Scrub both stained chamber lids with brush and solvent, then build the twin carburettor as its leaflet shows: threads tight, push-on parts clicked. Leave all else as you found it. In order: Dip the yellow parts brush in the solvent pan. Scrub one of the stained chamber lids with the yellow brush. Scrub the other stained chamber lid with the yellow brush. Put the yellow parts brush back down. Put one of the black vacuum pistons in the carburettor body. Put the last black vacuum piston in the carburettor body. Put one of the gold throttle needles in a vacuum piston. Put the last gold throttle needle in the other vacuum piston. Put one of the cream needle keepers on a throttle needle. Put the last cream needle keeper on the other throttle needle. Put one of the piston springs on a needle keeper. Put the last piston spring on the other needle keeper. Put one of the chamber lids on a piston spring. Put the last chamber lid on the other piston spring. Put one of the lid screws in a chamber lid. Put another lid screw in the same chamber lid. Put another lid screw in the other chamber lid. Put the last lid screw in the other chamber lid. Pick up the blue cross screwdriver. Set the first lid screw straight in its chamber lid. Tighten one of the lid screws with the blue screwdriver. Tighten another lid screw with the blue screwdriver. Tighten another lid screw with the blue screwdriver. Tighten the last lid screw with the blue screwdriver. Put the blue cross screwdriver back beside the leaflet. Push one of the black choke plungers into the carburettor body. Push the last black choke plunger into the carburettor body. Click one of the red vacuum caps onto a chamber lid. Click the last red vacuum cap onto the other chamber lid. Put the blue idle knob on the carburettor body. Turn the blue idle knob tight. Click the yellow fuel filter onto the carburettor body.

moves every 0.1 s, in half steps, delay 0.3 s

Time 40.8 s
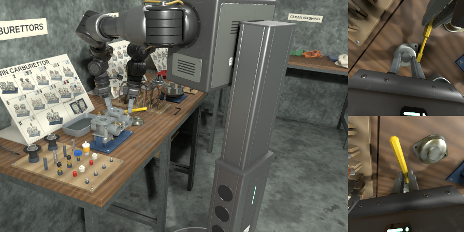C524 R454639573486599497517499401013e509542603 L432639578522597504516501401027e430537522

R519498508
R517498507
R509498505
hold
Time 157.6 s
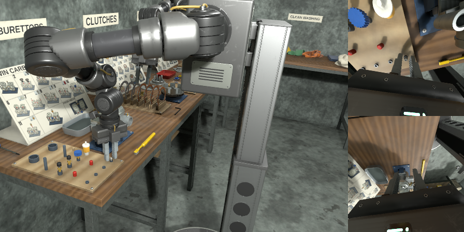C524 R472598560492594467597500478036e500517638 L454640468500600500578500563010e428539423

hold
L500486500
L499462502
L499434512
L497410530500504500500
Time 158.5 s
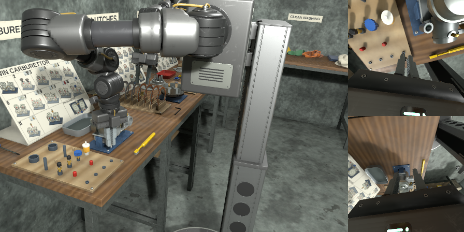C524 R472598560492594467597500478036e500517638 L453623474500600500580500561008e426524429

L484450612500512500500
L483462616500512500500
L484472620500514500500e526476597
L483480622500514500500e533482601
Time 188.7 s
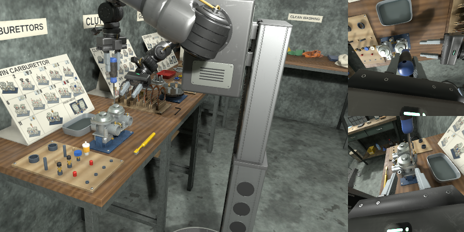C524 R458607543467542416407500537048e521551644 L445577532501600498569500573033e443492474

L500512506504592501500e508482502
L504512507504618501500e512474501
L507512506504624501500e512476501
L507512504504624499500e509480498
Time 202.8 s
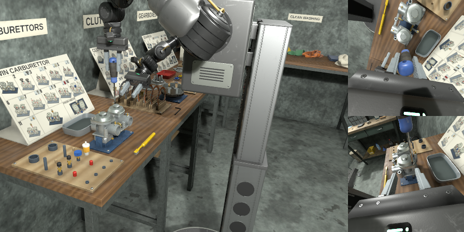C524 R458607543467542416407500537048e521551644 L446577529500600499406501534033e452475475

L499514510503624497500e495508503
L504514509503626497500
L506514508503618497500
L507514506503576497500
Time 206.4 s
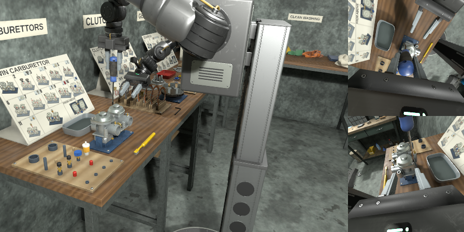C524 R457607543467542416407500537048e521551644 L446576533498600501599502490033e444488473

hold
hold
hold
L499504504
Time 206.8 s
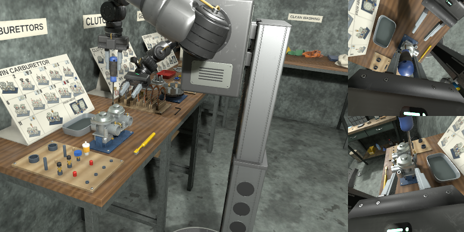C524 R457607543467542416407500537048e521551644 L447576532500600500600500492033e444488473

L498508506
L499510504
L499510502
L499510502503500503500
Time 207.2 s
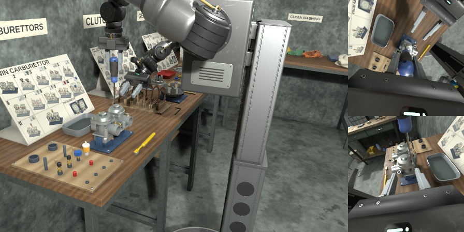C524 R458607543467542416407500537048e521551644 L447577532501600499600499492033e444489474

hold
hold
L498506499502548501500
L503506497502598501500e509478498
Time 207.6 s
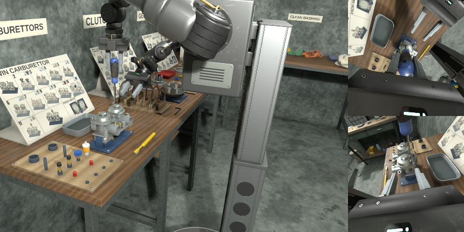C524 R458607543467542416407500537048e521551644 L447578533501600499600499492033e444490474

L506508495503622503500
L504508495503622503500
L499508496501622502500e516472503
L497508497501622502500e520470504
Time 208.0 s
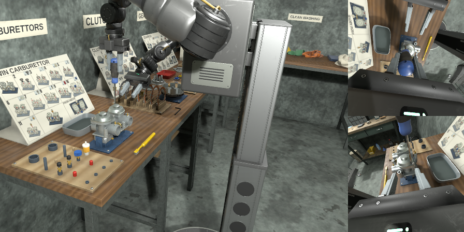C524 R458607543467542416407500537048e521551644 L448578532501600499581499441033e445486474

L494508498503624503500e518472503
L492508498503624503500e516474503
L492508498505624504500e518474503
L490508499505622504500e518476503
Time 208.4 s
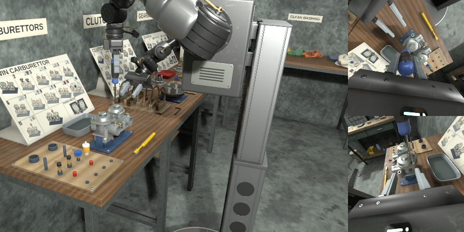C524 R458607543467542416407500537048e521551644 L449578530502600498507498400033e449480475

L489508501505622504500e508488500
L489508503505624504500e502494499
L491508504506624502500e495502494
L490508505506622502500e492508493
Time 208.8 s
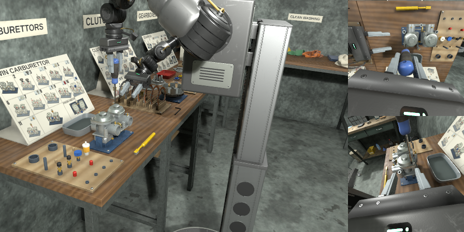C524 R458607543467542416407500537048e521551644 L448578529502600498427500431033e452475476

L492508506506622502500e495504496
L492508506506622502500e493506496
L493508508506622502500e493508496
L493508510504622499500e494506498
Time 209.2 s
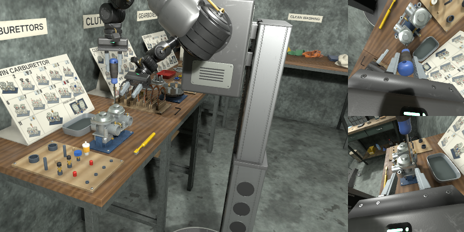C524 R458607543467542416407500537048e521551644 L447578529501600498401501513033e453475476

L493508510504624499500e496504499
L495508511506622500500
L499508510506624500500
L501508511506616502500
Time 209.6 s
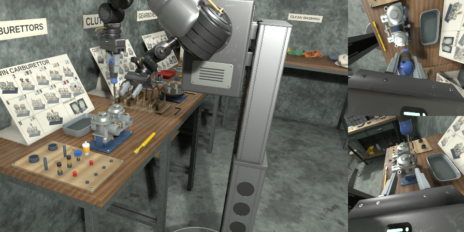C524 R458607543467542416407500537048e521551644 L446578530501600497446503584033e453476477

L500508508506574502500
L496508505504530501500
hold
hold
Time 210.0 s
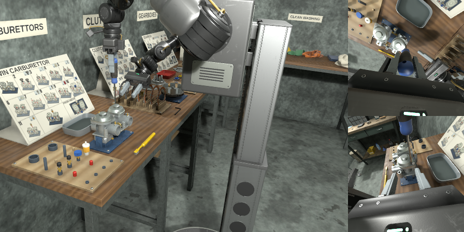C524 R458607543467542416407500537048e521551644 L446578531501600498518502598033e456473479

L500500500505488504500
L502492499505468504500
L501490496503432503500
L500494494499402502500
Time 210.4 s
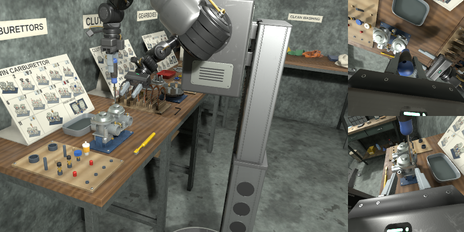C524 R458607543467542416407500537048e521551644 L446578531501600499517501599033e456473478

L502500494499388502500
L502500494500384500500
L503500497500384500500
L503500497500384500500
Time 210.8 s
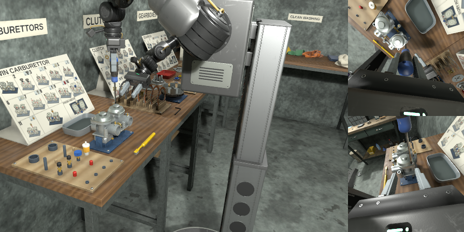C524 R458607543467542416407500537048e521551644 L446576531500600500455500589033e452475475

L505500497500384500500
L505500497500382500500
L505500497498382499500
L506500500498382499500
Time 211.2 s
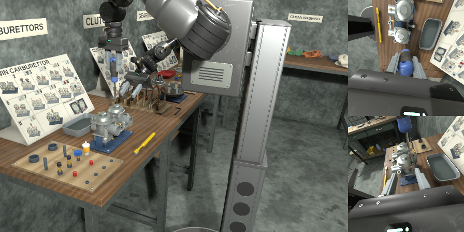C524 R457607543467542416407500537048e521551644 L447576530500600500403500525033e447480473

L506500500498384499500
L506500502498382499500
L504500501499384498500e496514505
L504500499499382498500e502502507
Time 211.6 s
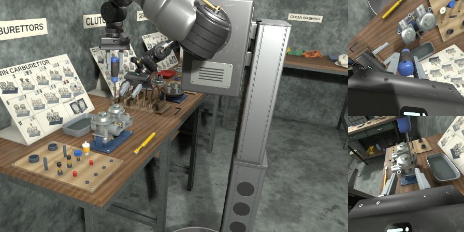C524 R457607543467542416407500537048e521551644 L448576531499600501418500443033e444486472

L504500499499382498500e504498507
L506500502497382497500e505500510
L504500501497382495500e507500512
L504500501497384495500e506498508
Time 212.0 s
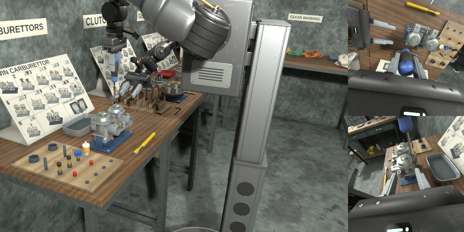C524 R457607543467542416407500537048e521551644 L448576532498600502489502401033e443488472

L504500499498382493500
L504500499498384493500e501504504
L504502499500382494500
L504502499500390494500
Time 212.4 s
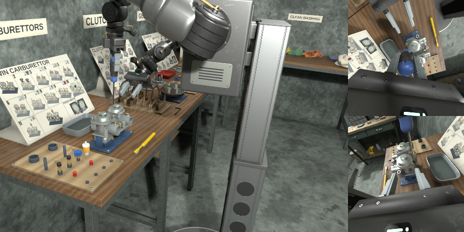C524 R457607543467542416407500537048e521551644 L447576532497600501568503426033e444488473

L506506500498430491500
L506508500498482491500
L511510499498544491500
L513512500498594491500
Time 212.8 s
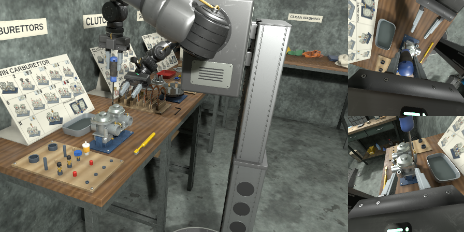C524 R457607543467542416407500537048e521551644 L446576532497600500599503490033e443491474

L513514498498618491500
L514514496496624493500
L512516495496624493500e508484500
L510518495494624492500e510482501
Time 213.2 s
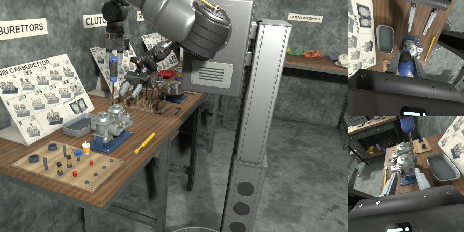C524 R458607543467542416407500537048e521551644 L447577532496600500581503441033e444488474

L507518492494624492500e512484503
L505518491495624494500e512484503
L503518490495624494500e513484506
L500518492495622494500e514484510
